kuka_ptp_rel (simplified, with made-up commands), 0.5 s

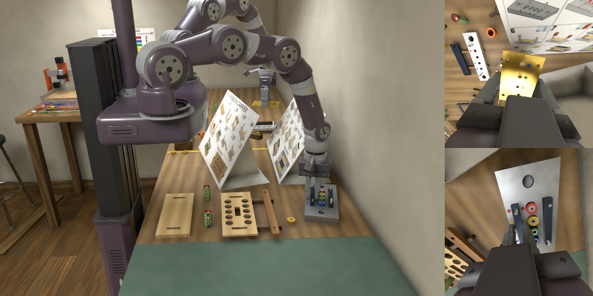R joints -23 77 13 66 0 24 -51, 480 -6 900, 0 0 -100, 96 -27 0, 18. L joints 45 49 19 73 0 37 -60, 399 528 1067, 0 0 -100, -26 -97 0, 74. Torso joints 935. Base. Camera 188 -994 1488, 0 92 -39, 100 -2 -3

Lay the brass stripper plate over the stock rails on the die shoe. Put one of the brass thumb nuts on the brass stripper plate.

R: PTP_REL {A1 -0.18, A2 -0.01, A3 -0.01, A4 -0.02, A5 -0.18, A6 0.05, A7 0.34}
R: GRIP(17.5)
L: PTP_REL {A1 -13.24, A2 -17.33, A3 7.57, A4 19.36, A5 -0.12, A6 -9.51, A7 -7.20}
L: GRIP(61.8)
